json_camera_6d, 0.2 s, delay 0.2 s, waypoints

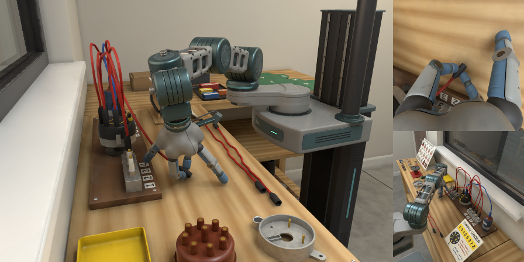R -31 96 855, 6 71 70, -36 68 -65, 9, tips 0 -13 157, 105 0 152, 0 15 157, -106 0 152. Base. Camera 1283, -2 -93 -36
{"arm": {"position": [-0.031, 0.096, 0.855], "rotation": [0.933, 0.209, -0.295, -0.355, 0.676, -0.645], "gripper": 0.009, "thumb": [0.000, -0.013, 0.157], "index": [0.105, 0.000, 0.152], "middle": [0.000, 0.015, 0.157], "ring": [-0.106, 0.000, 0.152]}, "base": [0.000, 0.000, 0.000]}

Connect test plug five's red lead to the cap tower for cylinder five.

{"arm": {"position": [0.000, 0.071, 0.815], "rotation": [0.933, 0.209, -0.294, -0.355, 0.675, -0.647], "gripper": 0.000, "thumb": [0.000, 0.000, 0.150], "index": [0.106, 0.000, 0.151], "middle": [0.000, -0.006, 0.145], "ring": [-0.109, 0.000, 0.151]}, "base": [0.000, 0.000, 0.001]}
